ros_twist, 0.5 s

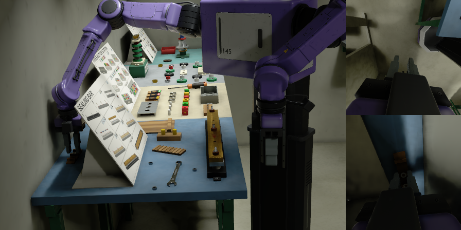R 438 -520 33, 0 -1 -100, 60 -80 0, 22. L 420 260 172, 0 0 -100, -86 -50 0, 26. Base. Camera 1388 802 655, -71 -63 -31, -64 76 -6

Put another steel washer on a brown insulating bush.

right_twist: {linear: {x: -0.001, y: -0.001, z: -0.011}, angular: {x: 0.00, y: 0.00, z: 0.00}}
right_gripper: {position: 0.022}
left_twist: {linear: {x: 0.000, y: 0.000, z: 0.000}, angular: {x: 0.00, y: 0.00, z: 0.00}}
left_gripper: {position: 0.026}
cmd_vel: {linear: {x: 0.000, y: 0.000}, angular: {z: 0.000}}
